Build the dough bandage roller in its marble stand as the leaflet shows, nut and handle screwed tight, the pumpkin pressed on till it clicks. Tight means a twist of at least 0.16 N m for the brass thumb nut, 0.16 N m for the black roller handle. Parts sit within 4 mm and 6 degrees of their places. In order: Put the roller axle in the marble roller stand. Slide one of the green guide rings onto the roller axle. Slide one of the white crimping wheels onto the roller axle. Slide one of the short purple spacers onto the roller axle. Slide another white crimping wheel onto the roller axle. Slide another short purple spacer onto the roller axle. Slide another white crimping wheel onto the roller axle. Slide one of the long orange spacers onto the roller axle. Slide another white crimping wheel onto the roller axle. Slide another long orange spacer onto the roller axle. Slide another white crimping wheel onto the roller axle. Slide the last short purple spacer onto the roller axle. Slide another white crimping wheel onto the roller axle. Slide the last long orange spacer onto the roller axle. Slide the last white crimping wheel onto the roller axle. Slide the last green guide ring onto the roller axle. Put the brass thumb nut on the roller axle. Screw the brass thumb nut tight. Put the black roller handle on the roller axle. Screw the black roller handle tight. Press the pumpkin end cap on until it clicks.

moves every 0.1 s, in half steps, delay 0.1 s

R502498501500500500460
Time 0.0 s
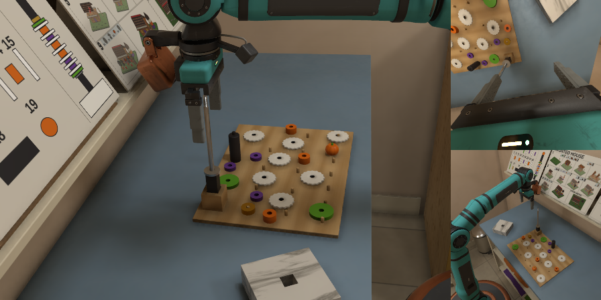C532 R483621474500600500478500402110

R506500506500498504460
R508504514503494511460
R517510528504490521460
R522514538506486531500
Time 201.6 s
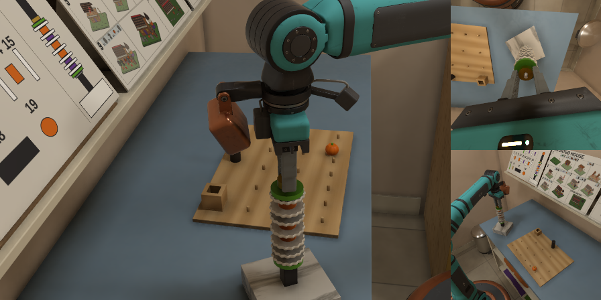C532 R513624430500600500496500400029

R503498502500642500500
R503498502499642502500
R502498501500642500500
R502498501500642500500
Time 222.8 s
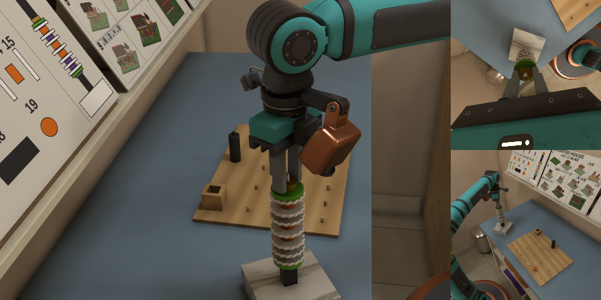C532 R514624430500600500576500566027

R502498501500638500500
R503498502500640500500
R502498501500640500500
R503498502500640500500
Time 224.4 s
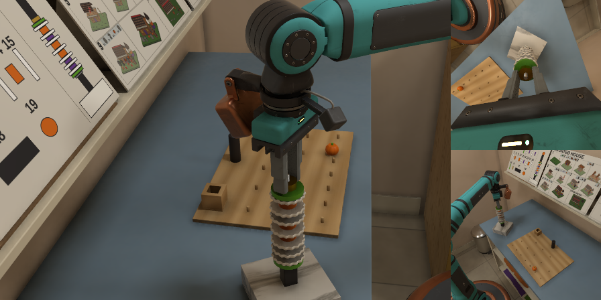C532 R513625430500600500439500421027

R504498500500508500500
hold
hold
R502498501500504500515
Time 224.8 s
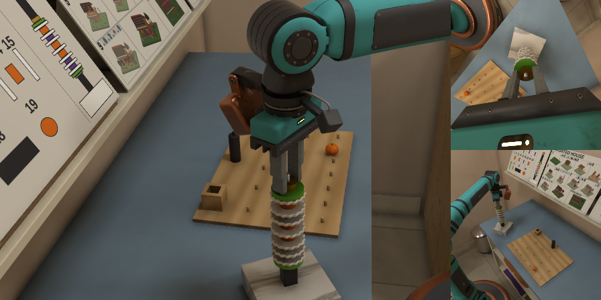C532 R514625430500600500434500425027

hold
hold
hold
R503494502
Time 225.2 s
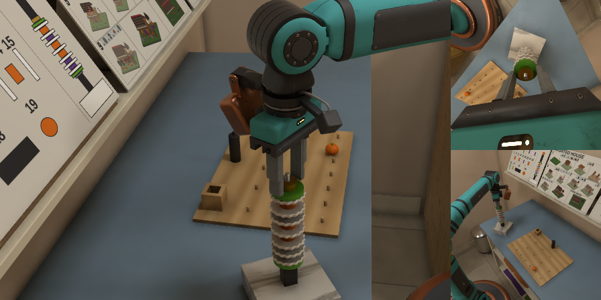C532 R513625430500600500433500425042

R503476502
R503458506500498500500
R501450535500488500500
R499460571500478500500
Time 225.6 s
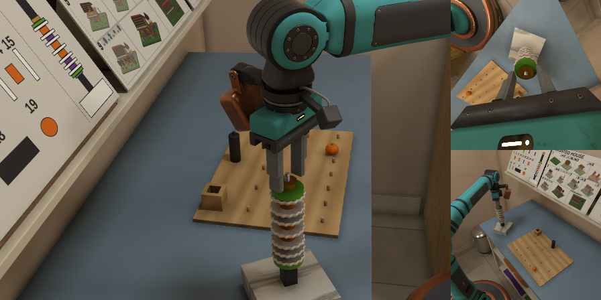C532 R514622430500600500433500426042

R498490606500466500500
R497522624500462500500
R496548631500458500500
R496560631502458501500
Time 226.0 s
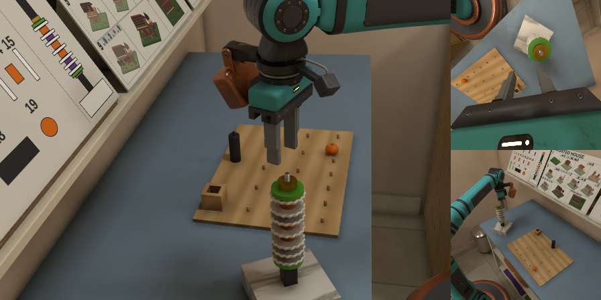C532 R513619444500600500446500416042

R498566632502458501500
R497568629502458501500
R497568629502460501500
R497568629502460501500
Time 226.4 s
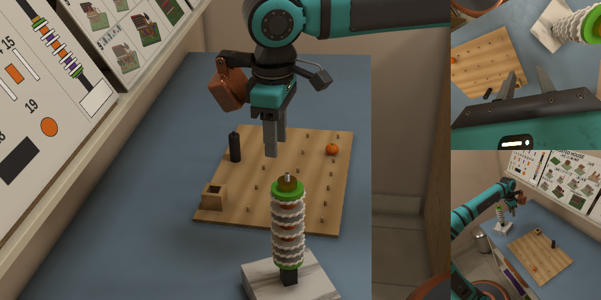C532 R511630465500600500468500405042

R497570629502460501500
R497570629502458501500
R497570629502458501500
R497568629502458501500
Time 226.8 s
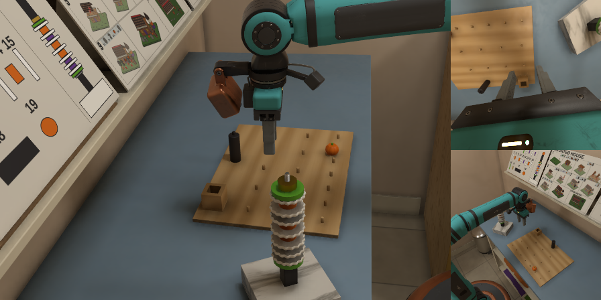C532 R510641487500600499490499400042

R497570629502458501500
R495570628502458501500
R495570628502460501500
R495570628502460501500
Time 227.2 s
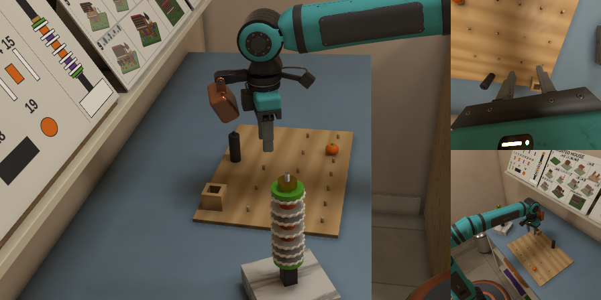C532 R509653508500600499515499401042

R495570628502458501500
R493572627502458501500
R490574625503456499500
R484574619503456499500
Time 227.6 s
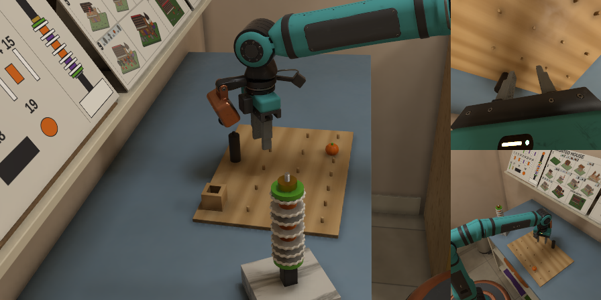C532 R508665529500600499537499407042

R476570601503458499500
R468562574502464501500
R464546535502472501500
R464530503502482501500
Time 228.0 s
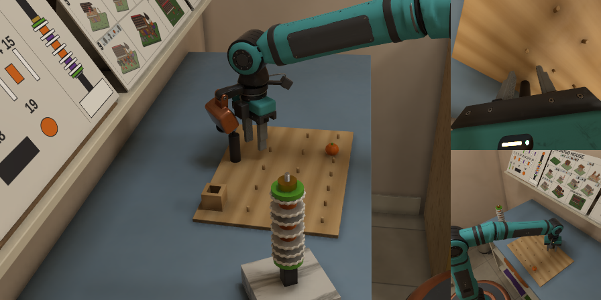C532 R504677547500600499558499419042

R475512488
hold
R497498496
hold
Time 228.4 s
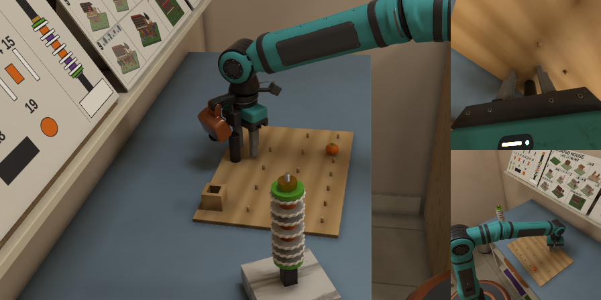C532 R499681547500600500565500424042

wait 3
R501498498
hold
hold
R497496494
R494496490
R487496486
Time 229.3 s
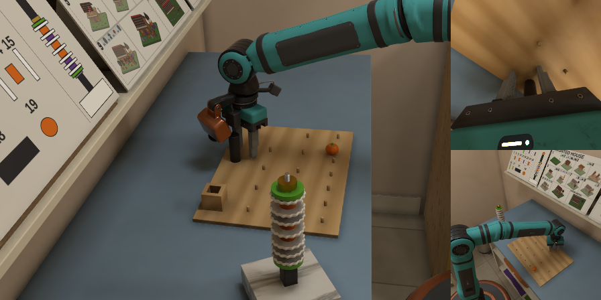C532 R499681547500600500565500424042

R483496481
R478498478
R475498475
R476498477
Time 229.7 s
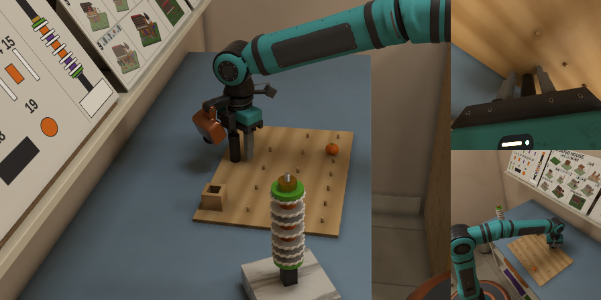C532 R496681544500600500565500424042

R480498482
R488498489
R495498493
hold
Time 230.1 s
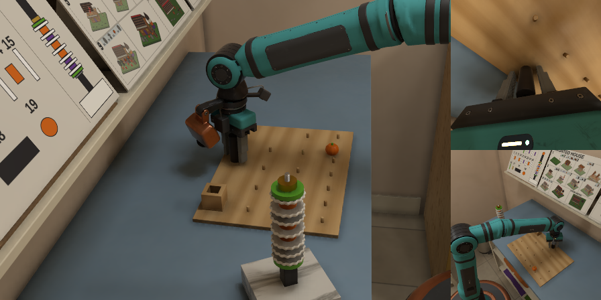C532 R492681541500600500565500424042

R501496498500500500460
R501496498500500500460
R501496498500500500470
hold
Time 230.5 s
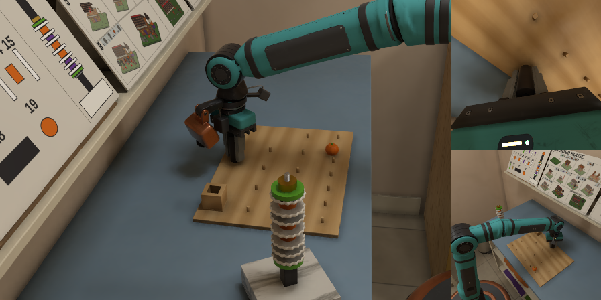C532 R492681541500600500565500424026

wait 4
R502476501
R503452495500498500500
R507422472500488500500
R512408442500476500500
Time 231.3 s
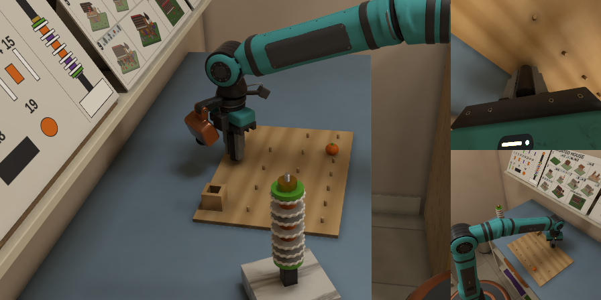C532 R492678541500600500565500424026

R517402413500464500500
R520404394500456500500
R523412385498454499500
R523416380498452499500
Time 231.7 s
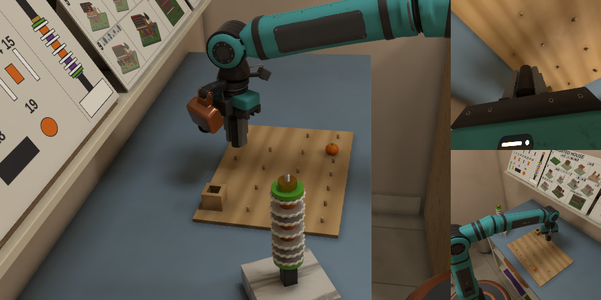C532 R494663529500600501577501436026

R523420380498450499500
R523420380498450499500
R523422380498450499500
R524422378498450499500
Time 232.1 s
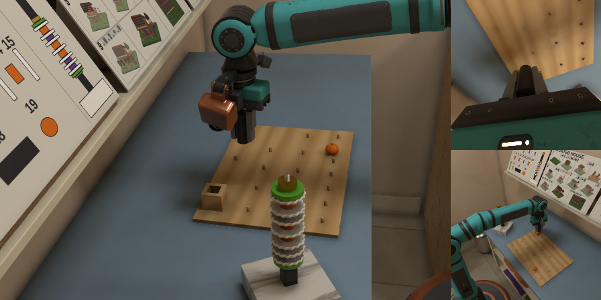C532 R498650510500600501592500460026

R523422377498450499500
R523422377498450499500
R523422377498450499500
R524422378498450499500
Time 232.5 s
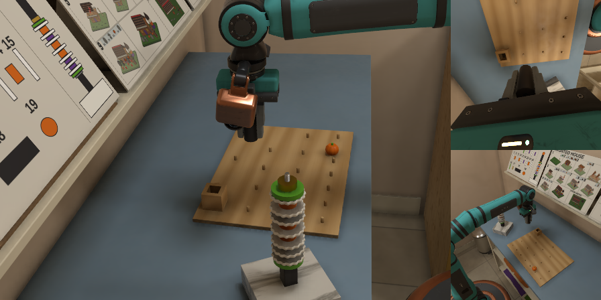C532 R502637490500600501599500488026

R525424377497450501500
R524428376497450501500
R523432373498450499500
R525436370500452500500
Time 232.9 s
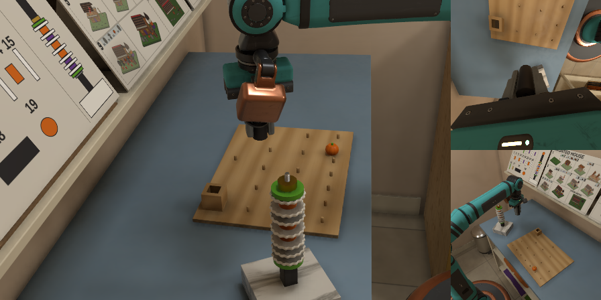C532 R506624469500600500599500517026

R527446366500454500500
R527458366498458499500
R525474377498464499500
R521490388498470499500
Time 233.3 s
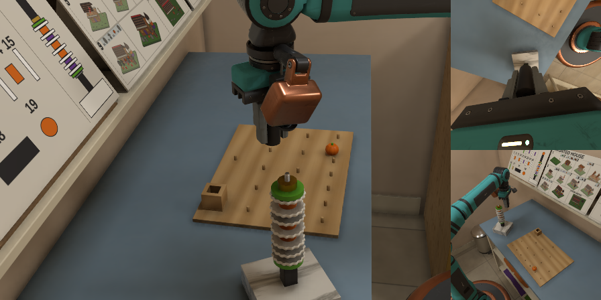C532 R510615448500600501591500542026

R517500413498480499500
R514506434498486499500
R507504463
hold
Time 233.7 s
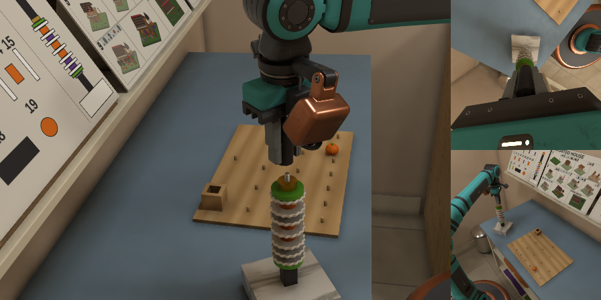C532 R513614431500600501584499555026

hold
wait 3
R503498502
R504498505
hold
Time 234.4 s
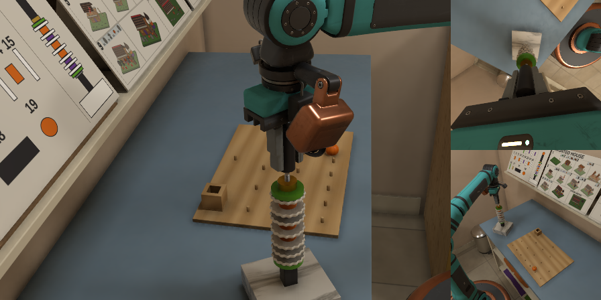C532 R513615429501600500583499556026

hold
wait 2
R502502501
R502506501499500502500
R502512501
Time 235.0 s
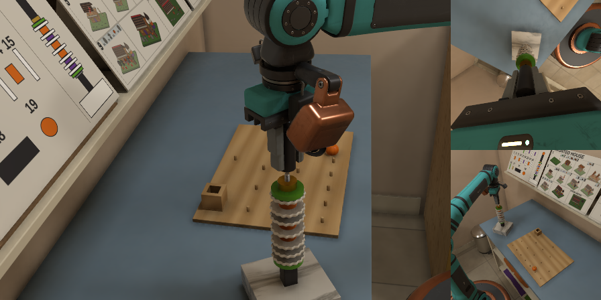C532 R514615429501600500583499556026

R503516502
R503518502
R503518502
hold
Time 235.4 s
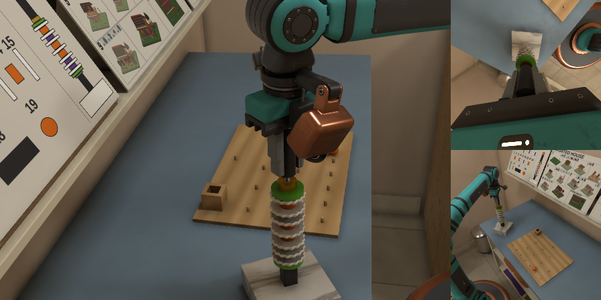C532 R514618429500600500583500556026

hold
R502500501
hold
hold
R502498501500542500500
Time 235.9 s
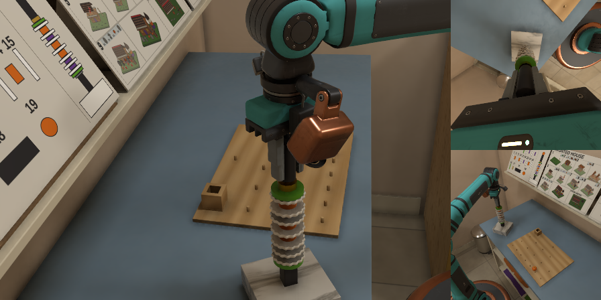C532 R514619429500600500583500556026

R502498501500586500500
R502500501499622502500
R503500502499632502500
R503500502499634502500
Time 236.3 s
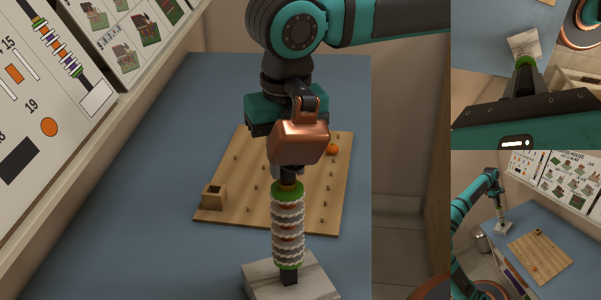C532 R514619429500600500599500512026

R503500502500634500500
R502500501500636500500
R502500501500636500500
R503500502500636500500
